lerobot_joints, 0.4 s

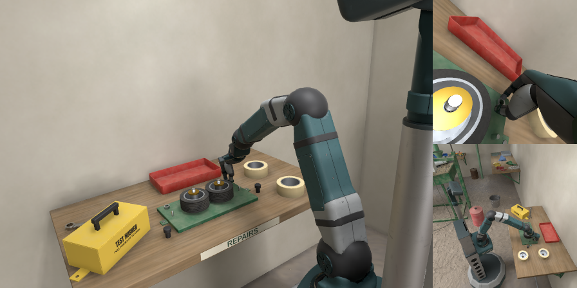R joints 32 19 104 20 0, 555 -293 879, 0 -1 -100, 85 -53 0, 6, tips 16 32 124, 16 61 125, 6 45 63. Torso joints 456. Base. Camera -68 630 1434, 55 -76 -34, -82 -56 -7
{"j1.pos": 32.1, "j2.pos": 18.6, "j3.pos": 104.5, "j4.pos": 19.8, "j5.pos": -0.5, "grip.pos": 6, "thumb_x.pos": 16.0, "thumb_y.pos": 32.0, "thumb_z.pos": 123.9, "index_x.pos": 15.6, "index_y.pos": 61.3, "index_z.pos": 125.4, "middle_x.pos": 6.3, "middle_y.pos": 44.8, "middle_z.pos": 63.0, "t1.pos": 456.3, "forward.pos": 0.0, "left.pos": 0.0, "turn_left.pos": 0.0}

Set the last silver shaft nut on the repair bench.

{"j1.pos": 32.1, "j2.pos": 18.0, "j3.pos": 103.9, "j4.pos": 21.1, "j5.pos": -0.5, "grip.pos": 16, "thumb_x.pos": 15.8, "thumb_y.pos": 25.1, "thumb_z.pos": 124.1, "index_x.pos": 16.1, "index_y.pos": 68.9, "index_z.pos": 125.5, "middle_x.pos": 6.3, "middle_y.pos": 42.8, "middle_z.pos": 66.0, "t1.pos": 456.3, "forward.pos": 0.0, "left.pos": 0.0, "turn_left.pos": 0.0}
